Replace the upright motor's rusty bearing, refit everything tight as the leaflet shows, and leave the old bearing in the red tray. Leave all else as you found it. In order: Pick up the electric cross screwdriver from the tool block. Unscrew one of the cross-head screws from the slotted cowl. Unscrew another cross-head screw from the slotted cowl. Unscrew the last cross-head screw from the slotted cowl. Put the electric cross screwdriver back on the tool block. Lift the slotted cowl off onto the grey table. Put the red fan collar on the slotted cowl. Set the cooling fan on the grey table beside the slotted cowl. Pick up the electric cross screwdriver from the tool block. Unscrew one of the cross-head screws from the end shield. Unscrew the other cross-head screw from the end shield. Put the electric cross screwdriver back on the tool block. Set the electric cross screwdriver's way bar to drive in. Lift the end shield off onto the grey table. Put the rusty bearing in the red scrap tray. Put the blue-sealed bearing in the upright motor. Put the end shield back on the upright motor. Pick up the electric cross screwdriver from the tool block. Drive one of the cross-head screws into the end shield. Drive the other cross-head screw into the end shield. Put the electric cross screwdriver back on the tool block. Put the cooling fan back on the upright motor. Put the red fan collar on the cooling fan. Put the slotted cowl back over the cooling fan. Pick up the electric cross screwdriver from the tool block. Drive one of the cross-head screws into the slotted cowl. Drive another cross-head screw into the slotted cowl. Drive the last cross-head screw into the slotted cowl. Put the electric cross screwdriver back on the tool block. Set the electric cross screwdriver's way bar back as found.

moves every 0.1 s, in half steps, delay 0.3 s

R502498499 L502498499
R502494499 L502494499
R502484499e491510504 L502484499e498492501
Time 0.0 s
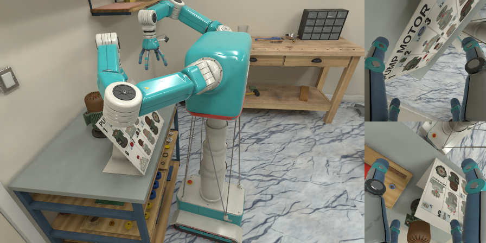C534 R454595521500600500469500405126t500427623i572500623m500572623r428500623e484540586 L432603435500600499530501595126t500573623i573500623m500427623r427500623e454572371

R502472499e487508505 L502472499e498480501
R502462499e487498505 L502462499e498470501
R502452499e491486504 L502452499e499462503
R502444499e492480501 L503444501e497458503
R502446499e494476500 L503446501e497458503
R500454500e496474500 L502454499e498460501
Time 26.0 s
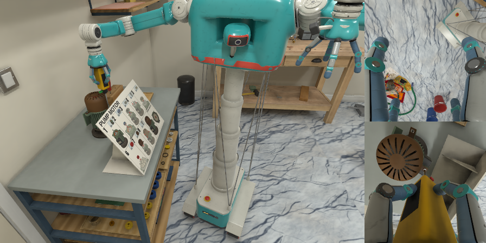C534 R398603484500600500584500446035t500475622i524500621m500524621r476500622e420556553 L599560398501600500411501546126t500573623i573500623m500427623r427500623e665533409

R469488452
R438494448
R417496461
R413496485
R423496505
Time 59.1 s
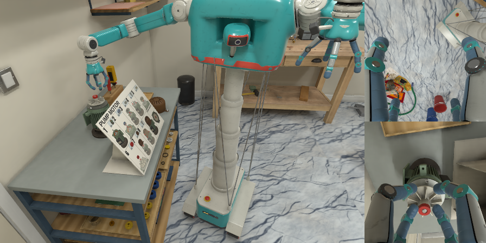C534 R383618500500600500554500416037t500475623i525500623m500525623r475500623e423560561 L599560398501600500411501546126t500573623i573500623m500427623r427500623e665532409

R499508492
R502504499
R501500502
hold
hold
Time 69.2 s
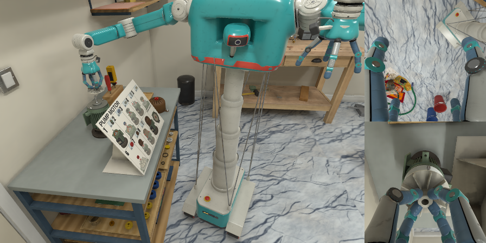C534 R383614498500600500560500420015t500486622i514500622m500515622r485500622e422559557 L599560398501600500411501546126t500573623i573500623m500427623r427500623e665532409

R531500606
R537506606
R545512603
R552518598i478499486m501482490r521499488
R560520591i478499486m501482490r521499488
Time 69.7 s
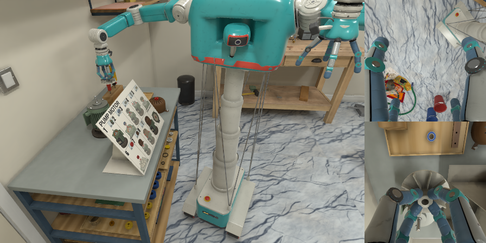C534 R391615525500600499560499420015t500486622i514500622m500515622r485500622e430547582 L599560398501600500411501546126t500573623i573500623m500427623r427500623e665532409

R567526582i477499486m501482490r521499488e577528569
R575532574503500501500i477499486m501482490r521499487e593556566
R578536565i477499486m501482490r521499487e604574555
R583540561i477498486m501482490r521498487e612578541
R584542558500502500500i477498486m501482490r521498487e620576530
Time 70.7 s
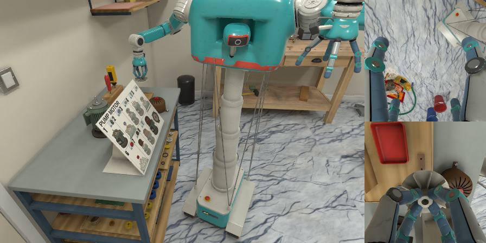C534 R430633565500600499560499420015t500486622i514500622m500515622r485500622e480567614 L599560398501600500411501546126t500573623i573500623m500427623r427500623e665532409

R560574540i477498485m501482490r521498487e600546454
R542590527i477498485m501482490r521498487e560534460
R521602516i477498485m501482490r521498487e523532470
R507600506i477498485m501482490r521498487e500536472
R501582502i477498485m501482490r521498487
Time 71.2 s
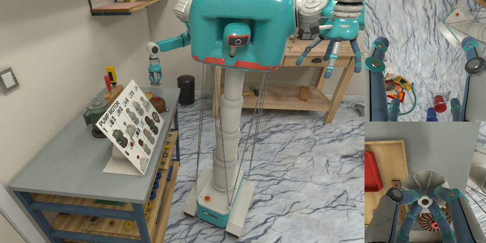C534 R449650577500600499560499420015t500486622i514500622m500515622r485500621e514581606 L599560398501600500411501546126t500573623i573500623m500427623r427500623e665532409

R502560499t500511494i482498489m501486493r516498491
R502540499t500504498i493499497m500495498r506499497
R500524500t500499500i501500500m500501500r499500500
Rt500498500i502500500m500502500r498500500
R500500500t500497500i503500500m500503500r497500500
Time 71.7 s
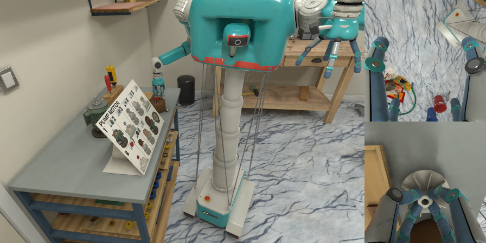C534 R451673579500600499560499420016t500486622i514500622m500515622r485500622e515589600 L599560398501600500411501546126t500573623i573500623m500427623r427500623e665532409

Rt500496500i504500500m500504500r496500500
Rt500494500i507500500m500507500r493500500
Rm500505501r495500501
Rt500496501i505500501m500504501
R500492500r498500501
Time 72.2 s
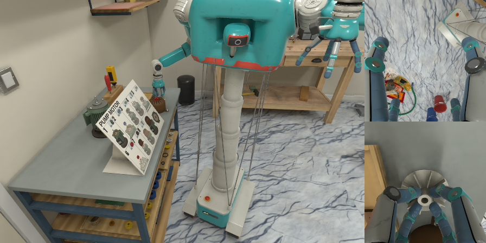C534 R451675579500600499560499420024t500481623i518500622m500519622r481500622e514591599 L599560398501600500411501546126t500573623i573500623m500427623r427500623e665532409

R500482500
R498462501
R498440501e511480513
R500420500e513474518
R500408500500502500500e509468524
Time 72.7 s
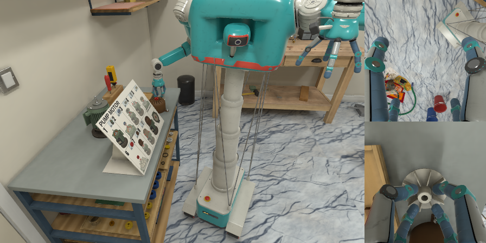C534 R451672579500600499560499420033t500476623i523500623m500523623r477500623e515590599 L599560398501600500411501546126t500573623i573500623m500427623r427500623e665532409

R490406502500504500500e497468527
R478406504500506500500e484478521
R459414505500512500500e472504504
R445424506500518500500e452516499
R433434508500520500500e433512504
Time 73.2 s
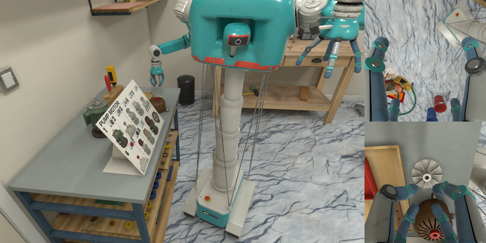C534 R449650579500600500559500419033t500476624i524500623m500523623r477500623e517583605 L599560398501600500411501546126t500573623i573500623m500427623r427500623e665532409

R423442510499522498500e418494514
R421446511499524498500e413488513
R419446511500526500500
R420446509500524500500
R420444509500524500500e419478500
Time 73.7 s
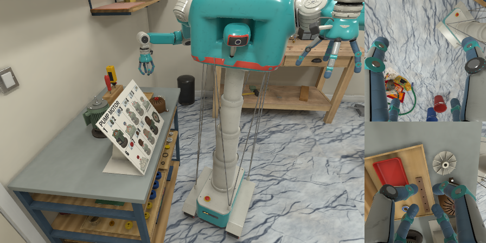C534 R432631581500600500544499410033t500476624i524500623m500523623r477500623e502583607 L599560398501600500411501546126t500573623i573500623m500427623r427500623e665532409

R421448511500524500500e420458509
R419452511500524500500e422450508
R414460511501524502500t500492500i508500500m500508500r492500500
R408470511501526502500t500487500i513500500m500514500r487500500e422464485
R405484510500526500500e420458481
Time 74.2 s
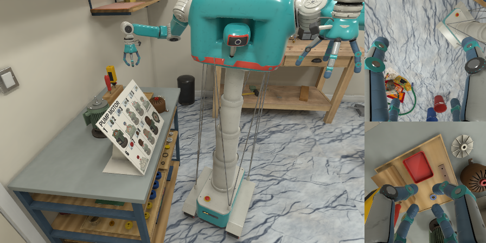C534 R410617584501600500521500402033t500476624i524500623m500523623r477500623e479577609 L599560398501600500411501546126t500573623i573500623m500427623r427500623e665532409

R404492511500524500500m500508500
R411500512500522500500
R423506512501520502500
R443510508501514502500
R469516503501508502500
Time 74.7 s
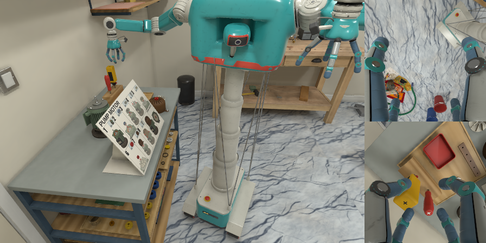C534 R385612587501600500498500400059t500464624i536500623m500536623r464500623e457566604 L599560398501600500411501546126t500573623i573500623m500427623r427500623e665533409

R488514502
hold
R501500502
hold
hold
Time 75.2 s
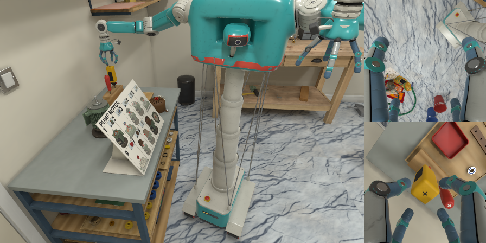C534 R374615588500600500489500401059t500463624i536500623m500536623r464500623e446565596 L599560398501600500411501546126t500573623i573500623m500427623r427500623e665532409

R497512497
R496528495
R497550497
R498566501
R500572500
R502570499t500505500i495500500m500496500r504500500
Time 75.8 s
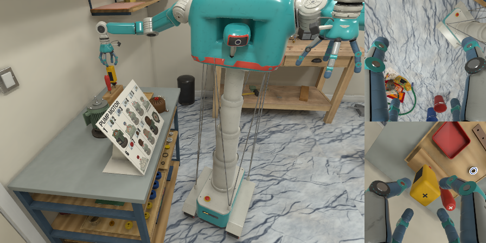C534 R374618588500600500489500401059t500463624i536500623m500536623r464500623e446566595 L599560398501600500411501546126t500573623i573500623m500427623r427500623e665532409

R502556499t500506500i489500500m500489500r511500500
R500536500i495500500m500490500
R501518502t500506500i494500500m500495500r505500500
Rt500502500
Rt500508498i489500497m500491497r508500497
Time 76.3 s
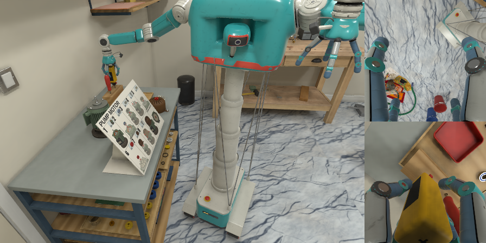C534 R374637588500600500489500401053t500467624i533500623m500533623r467500623e446573590 L599560398501600500411501546126t500573623i573500623m500427623r427500623e665533409

Rt500513495i480500492m500481493r518500493
Rt500503499i496500499m500496499r503500499
Rt500506498i492500497m500492498r508500498
Rt500509497i487500495m500488496r512500496
Rt500509497i487500495
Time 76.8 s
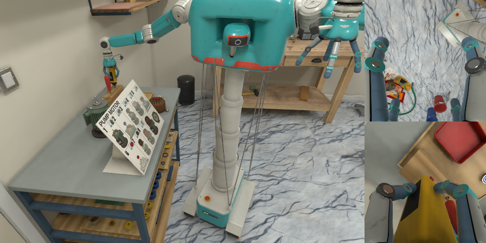C534 R374639588500600500489500401038t500474623i525500623m500525622r474500622e446574589 L599560398501600500411501546126t500573623i573500623m500427623r427500623e665532409

R500494500t500508497i488500496m500489496 Lt500496500i496500500m500504500r504500500
R500486500t500507497i489500496m500490496r510500496 L494502502501494497500t500495500i495500500m500505500r505500500
R500472500t500509496i486500494m500486494r514500494 L484506504502486495500t500495500i495500500m500505500r505500500e478492487
R500452500t500518492i474500487m500474487r526500487 L469514507505476490500t500496500i496500500m500504500r504500500e461486476
R500434500t500527485i463500476m500464476r536500477 L454522513507464485500t500497500i496500500m500504500r504500500e445482467
R500418500i463500475r536500476 L439530514512454481500t500497500i496500500m500504500r504500500e430478462
R501412497499498498500 L433534515516446479500t500497500i496500500m500504500r504500500e420476464
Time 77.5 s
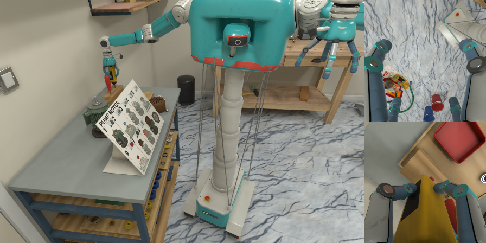C534 R374637588500600500489500401037t500474623i525500623m500525623r474500622e446574590 L597561399503600501409502542122t500568623i568500623m500432623r432500623e663532408

R514422486500490500500i464500476 L429536516518444480500t500497500i496500500m500504500r504500500e418476469
R527440471500482500500 L432536517519442482500t500497500i496500500m500504500r504500500e424488475
R544452453500472500500 L434536516520442484500t500497500i496500500m500504500r504500500e430510479
R555452437498462501500 L434538516523442487500t500497500i496500500m500504500r504500500
R552456423500456500500e516484520 L431538515526444490500t500497500i496500500m500504500r504500500
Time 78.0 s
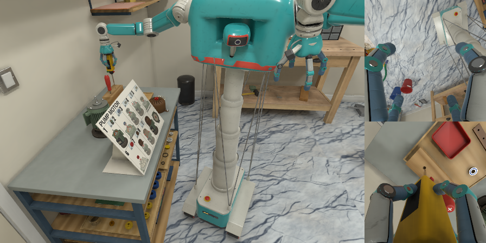C534 R374617586500600500492500400035t500475622i524500622m500524622r475500622e447566596 L581569403517597518401517501111t500563623i562500623m500438623r438500623e643526398

R542460412499454498500e495470508 L433536515525444493500t500497500i496500500m500504500r504500500
R528466404499454498500e476470494 L431536515526444495500t500497500i496500500m500504500r504500500
R516472400499456498500e465460485 L434538516527444498500t500497500i496500500m500504500r504500500
R505474393500456500500e453460471 L434538516526442501500t500497500i496500500m500504500r504500500
R499478396500456500500e448472458 L436536518525442504500t500497500i496500500m500504500r504500500
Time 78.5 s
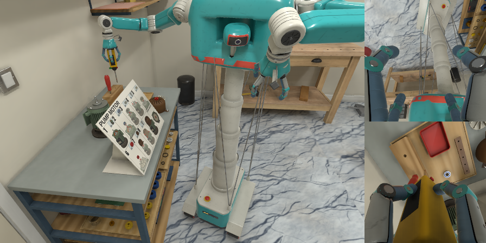C534 R387606568500600500527500404035t500475622i524500622m500524622r475500622e451562601 L562579408511588547417534456101t500558623i556500623m500444623r444500623e627533394

R495478395497456499500e446480448 L434538518526442507500t500496500i496500500m500505500r505500500
R494478398497458499500e446478441 L434536518526444512500t500496500i495500500m500505500r505500500
R495478395498458501500 L434536518525442514500t500496500i495500500m500505500r505500500
R497478396500458500500 L435536520523442515500t500497500i495500500m500505500r505500500
R497476396500458500500 L437536519522444518500t500497500i495500500m500505500r505500500
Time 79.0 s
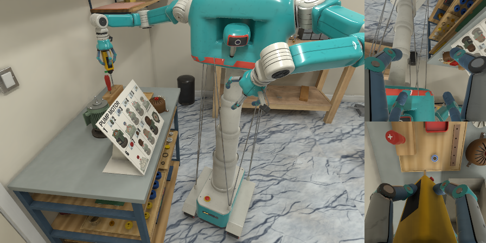C534 R388600540500600500563500423035t500475622i524500622m500524622r475500622e438554592 L543590413480573566448549430091t500554623i551500623m500449623r449500623e623545395

R496478399498458501500 L437536521518444521500t500497500i495500500m500505500r505500500
R497480412498462501500 L443532519514450520500t500496500i495500500m500505500r505500500
R498484426498470501500 L451526518511458517500t500496500i495500500m500505500r505500500
R499494451498480501500 L466516513507470512500t500496500i495500500m500505500r505500500
R499504475498488501500 L482508509505482509500t500495500i495500500m500505500r505500500
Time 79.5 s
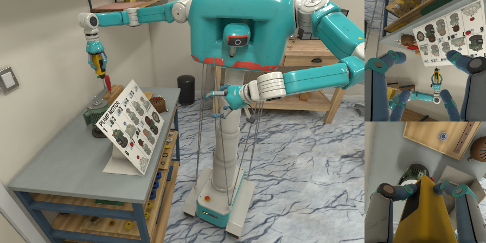C534 R386596512500600500588500453035t500475622i524500622m500524622r475500622e425548573 L523600417437553556481560422079t500549623i544500623m500456623r456500623e628560399

R501504491 L492502507502492506500t500495500i495500500m500505500r505500500
Lt500495500i495500500m500505500r505500500
Lt500495500i495500500m500505500r505500500
L502498499t500495500i495500500m500505500r505500500
Lt500495500i494500500m500506500r506500500
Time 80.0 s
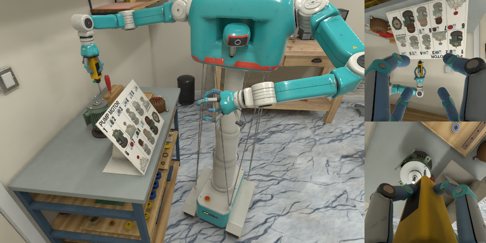C534 R385596500500600500595500469035t500475622i524500622m500524622r475500622e422550563 L514604420420542542494564424066t500542623i538500623m500463623r463500623e628567401

Lt500495500i494500500m500505500r506500500
R501496502 Lt500494500i494500500m500506500r506500500
R500502506 Lt500494500i494500500m500506500r506500500
R501506508 Lt500494500i494500500m500506500r506500500
R502508506 Lt500494500i494500500m500506500r506500500
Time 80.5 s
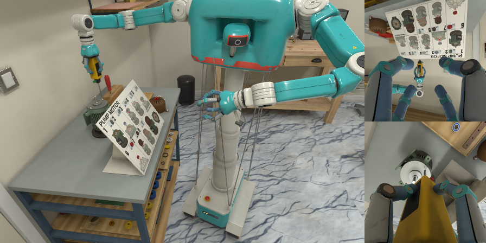C534 R385596500500600500595500469035t500475622i524500622m500524622r475500622e422550563 L514604420420542542493564423052t500535623i530500623m500470623r470500623e628567401

R503508503 Lt500494500i494500500m500506500r506500500
R503508501 Lt500494500i494500500m500506500r506500500
R501508502 Lt500494500i494500500m500506500r506500500
R501510502 Lt500494500i494500500m500506500r506500500
R503514501 Lt500494500i494500500m500506500r506500500
